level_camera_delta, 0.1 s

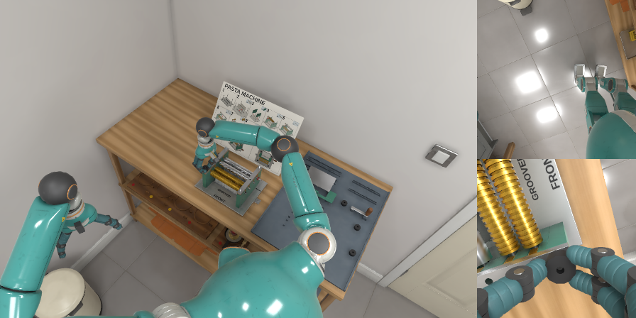R -66 1100 843, -1 100 0, -78 -1 -63, 15, tips 0 -15 145, 12 16 146, -12 17 146. L -344 840 392, 0 100 0, 86 0 50, 126, tips 0 75 145, 12 -74 147, -12 -74 147. Base. Camera 1249, 5 78 63, 100 -6 0

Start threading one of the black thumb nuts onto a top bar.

R500500498500556500485t500518492i500486494m500484494 L500501500500500500500 B500500500
